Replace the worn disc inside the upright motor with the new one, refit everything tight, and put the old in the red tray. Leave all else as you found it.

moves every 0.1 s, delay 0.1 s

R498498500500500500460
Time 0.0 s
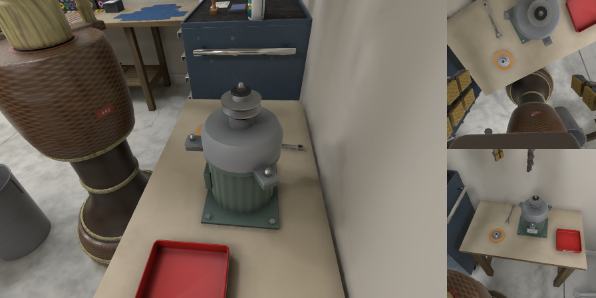C541 R490492371499600500445500417132e398400417

R499500499500503500460
R500503496500509500460
R501508493500517500500
R502513490500526500460
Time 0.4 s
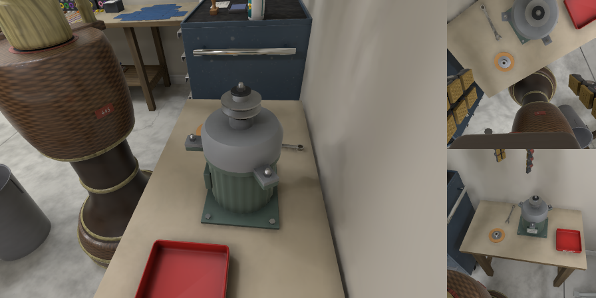C541 R491493370499600500437500422123e399400417

R502517487500533499460
R503518485500537499460
R503519485500539500460
R504519485500540500460
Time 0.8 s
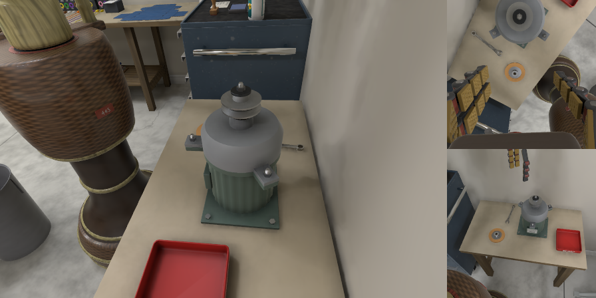C541 R493501365499600501408500460088e403402414

R504519485500540499460
R504519485499540499460
R504519485499540499460
R503520485500540500465
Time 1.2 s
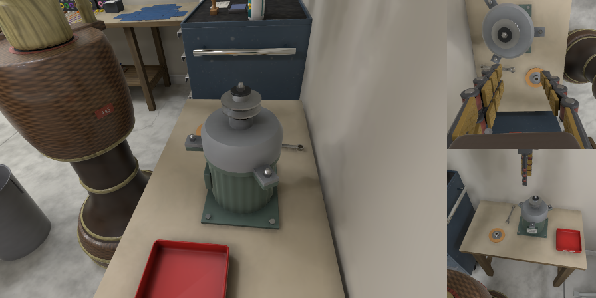C541 R495510359499600500402499518051e408406409

R504520485500540499500
R504520484500540499500
R504519485500540499500
R503519485500540500500
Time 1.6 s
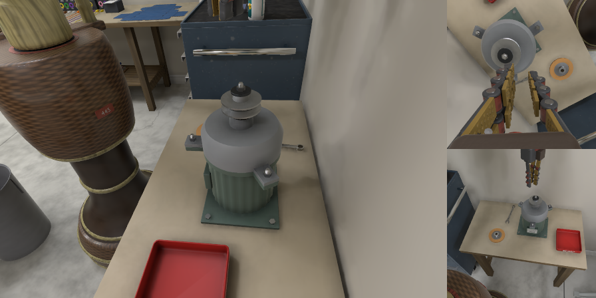C541 R497519352500600501428499569021e413410404

R503518486499538500500
R503517487499534500500
R502513490500527499500
R501508493500519499500
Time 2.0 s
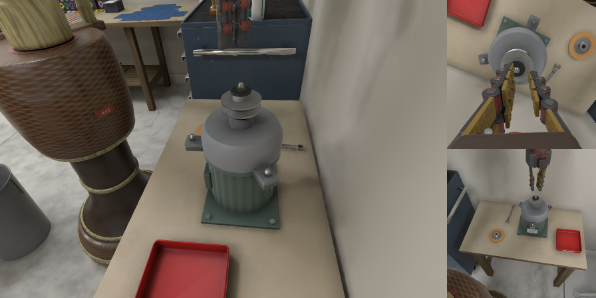C541 R499527347499600500472499596021e418415400

R500503496500511499500
hold
hold
hold
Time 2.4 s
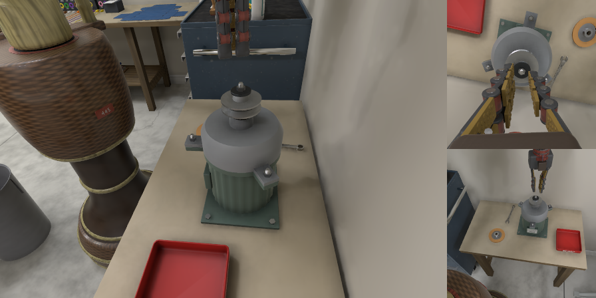C541 R500529345500600501486499599021e419416398

hold
R498498500
R497497500
hold
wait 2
